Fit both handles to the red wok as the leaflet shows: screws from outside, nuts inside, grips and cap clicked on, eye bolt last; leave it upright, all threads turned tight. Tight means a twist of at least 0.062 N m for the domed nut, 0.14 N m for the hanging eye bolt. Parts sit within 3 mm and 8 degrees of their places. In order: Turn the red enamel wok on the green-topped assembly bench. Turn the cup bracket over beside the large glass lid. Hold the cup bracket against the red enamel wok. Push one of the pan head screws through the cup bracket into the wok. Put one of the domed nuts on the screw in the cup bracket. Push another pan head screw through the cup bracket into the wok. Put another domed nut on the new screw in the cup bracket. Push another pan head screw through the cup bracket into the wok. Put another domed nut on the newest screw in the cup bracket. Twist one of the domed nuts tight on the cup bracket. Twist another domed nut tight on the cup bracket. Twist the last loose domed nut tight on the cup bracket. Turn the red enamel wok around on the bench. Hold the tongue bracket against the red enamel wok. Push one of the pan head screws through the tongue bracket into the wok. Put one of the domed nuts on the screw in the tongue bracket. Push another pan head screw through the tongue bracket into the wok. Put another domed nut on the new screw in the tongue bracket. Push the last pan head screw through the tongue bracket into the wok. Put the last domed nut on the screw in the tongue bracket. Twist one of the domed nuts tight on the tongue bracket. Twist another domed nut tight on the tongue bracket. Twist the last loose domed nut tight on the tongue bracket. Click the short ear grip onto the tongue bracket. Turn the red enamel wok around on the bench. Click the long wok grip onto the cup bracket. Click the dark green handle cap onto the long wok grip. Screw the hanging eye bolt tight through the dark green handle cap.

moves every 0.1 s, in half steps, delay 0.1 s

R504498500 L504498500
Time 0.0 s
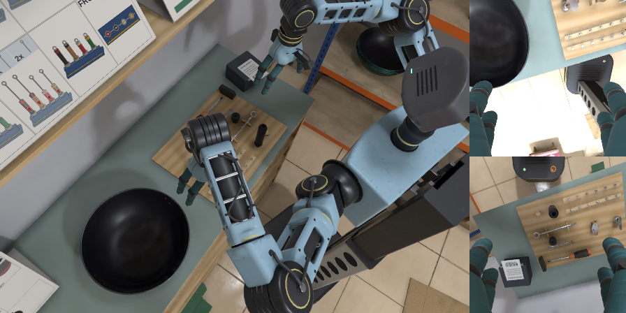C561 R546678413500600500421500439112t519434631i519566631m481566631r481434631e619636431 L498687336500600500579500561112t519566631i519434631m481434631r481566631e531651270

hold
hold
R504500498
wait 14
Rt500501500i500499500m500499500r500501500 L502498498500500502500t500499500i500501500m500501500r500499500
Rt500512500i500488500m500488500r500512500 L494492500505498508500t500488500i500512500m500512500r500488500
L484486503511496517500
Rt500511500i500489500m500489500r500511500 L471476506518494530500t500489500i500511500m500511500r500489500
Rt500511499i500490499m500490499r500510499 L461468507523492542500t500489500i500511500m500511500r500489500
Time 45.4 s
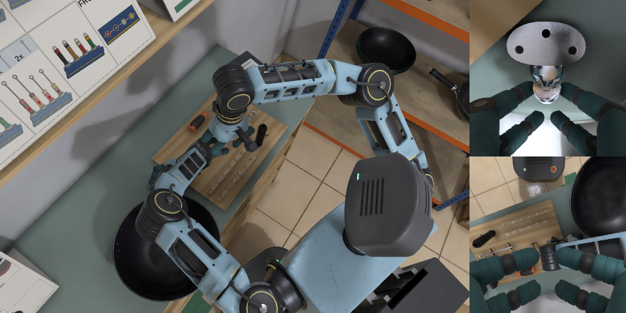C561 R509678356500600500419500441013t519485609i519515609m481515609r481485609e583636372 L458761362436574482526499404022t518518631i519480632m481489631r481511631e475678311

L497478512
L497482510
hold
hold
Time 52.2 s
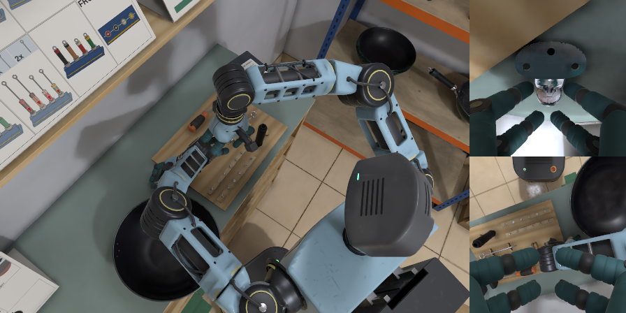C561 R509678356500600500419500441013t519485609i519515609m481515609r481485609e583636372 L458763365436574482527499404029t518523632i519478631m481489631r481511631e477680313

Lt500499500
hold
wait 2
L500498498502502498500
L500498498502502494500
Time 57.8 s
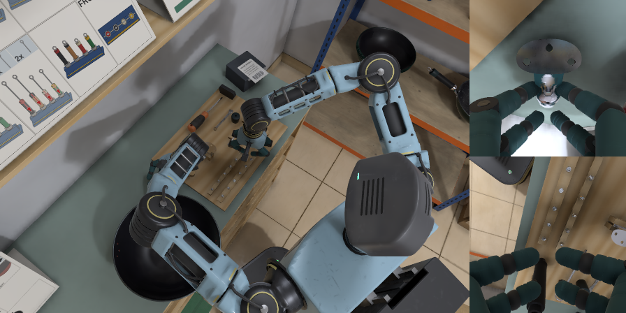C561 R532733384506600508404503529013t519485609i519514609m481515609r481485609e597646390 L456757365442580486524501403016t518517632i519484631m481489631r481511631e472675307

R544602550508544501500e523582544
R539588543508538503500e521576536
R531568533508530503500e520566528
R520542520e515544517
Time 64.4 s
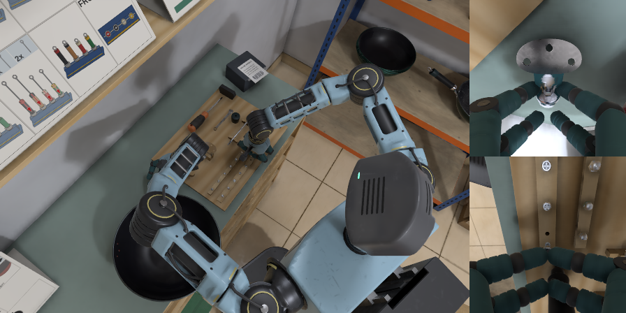C561 R540759396508599511418500558000t519493609i519508609m481506611r481493612e603668400 L456757365442580486524501403016t518517632i519484631m481489631r481511631e472675307

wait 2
R499498490494498505500 L506482495502494496500
R498496478487496515500 L513464491505486490500
R495496463478492526500 L521438484509474485500
R494494449471490538500e565514513 L526418478512466481500
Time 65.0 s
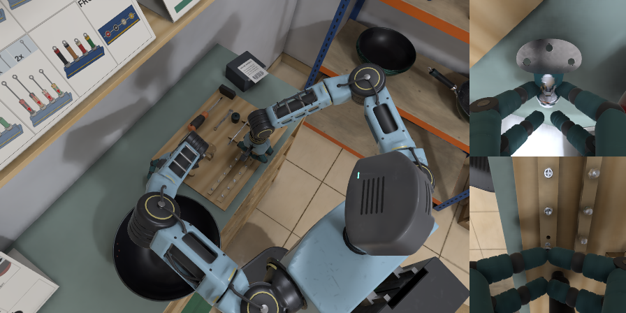C561 R539758394504600507418499557000t519493609i519508609m481506610r481493614e604668400 L457754365445582485528501404016t518517632i519484631m481489631r481511631e472674307

R493492443464490543500e575520512 L532404473512460479500
R493492439462490547500 L534400471512454479500e487454467
R491492437462492549500 L537410469512450477500e488462471
R491494437462494549500 L539424469510444475500
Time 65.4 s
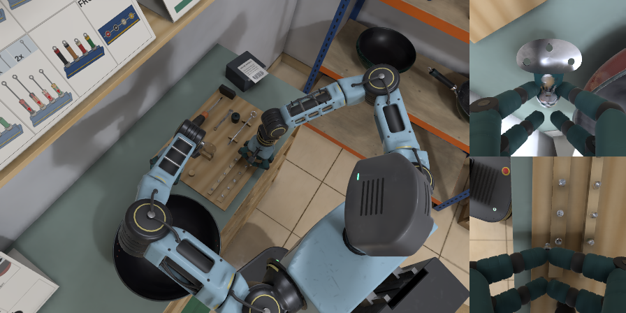C561 R538758385481598489416490553000t519493609i519508609m481506610r481493614e615671402 L463740361458589481548504413016t518517632i519484631m481489631r481511631e468668301

R491496437462496549500 L543442465510438473500
R491496437462498551500 L545456464508434471500
R491496437462500551500 L545466460506432472500
R491496435462504551500 L547472460504430472500
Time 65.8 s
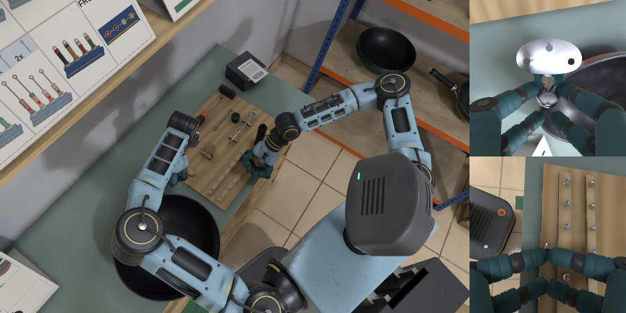C561 R536757375460587471418481554000t519492609i519508609m481506610r481493614e627678403 L469731356476594477572501430016t518517632i519484631m481489631r481511631e466664295

R491496435464506551500 L547478460502428472500
R491496435464508551500 L547480460498428472500
R489496435464510551500 L547484460496426474500
R489498435464514549500 L549486460494426473500e483506457
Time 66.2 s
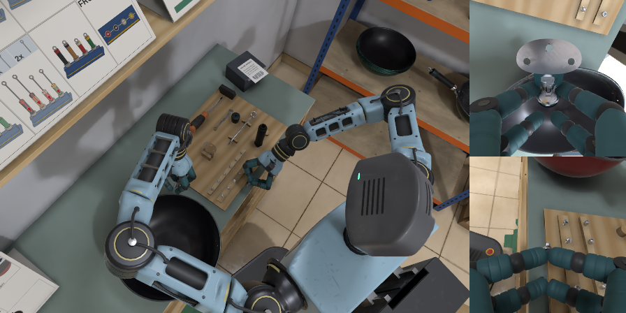C561 R533756365438566456426471561000t519493609i519508609m481506610r481493614e637689400 L477728350500597475592490462016t518517632i519484631m481489631r481511631e463665289

R489498433464518549500 L550488458492426473500
R489498433466520549500 L550490458488428473500
R490498431466522549500 L550490458484428473500
R489498433466524549500 L550492458482428472500
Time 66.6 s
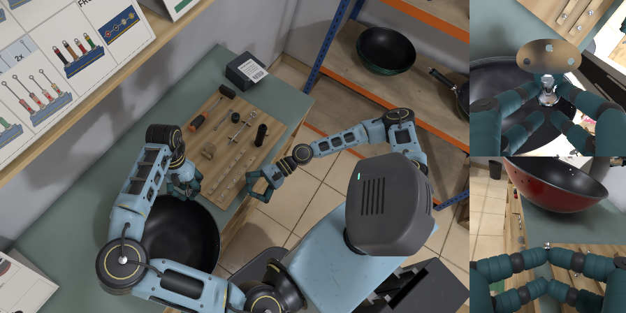C561 R531754353419534451441466574000t519492609i519508609m481506610r481493614e644705393 L486725343526594477596474506016t518517632i519484631m481489631r481511631e460666281

R489498433466528547500e545646335 L552494458480428472500
R489498433466532545500e536638304 L552496456478428472500
R489500433466536543500e522620275 L552498456474430472500
R491502435466538543500e503594259 L552498456472430472500
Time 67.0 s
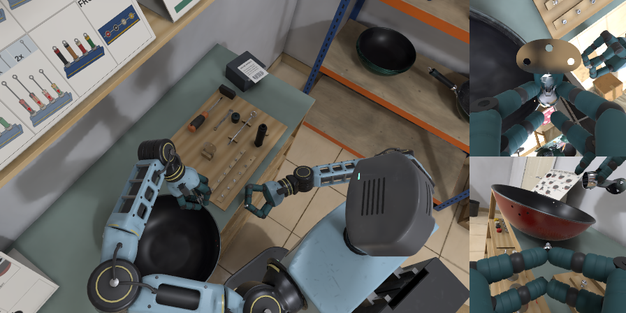C561 R528753342409503459460469586000t519492609i519508609m481506610r481493614e652728371 L495724337548586482582464545016t518517632i519484631m481489631r481511631e458669272

R489502435469540542500e484566258 L552500456468432469500
R487504435471538538500e463536268 L554502456466432469500
R481508438475532530500 L554504456465434467500
R473514442482524523500 L554506456463434467500
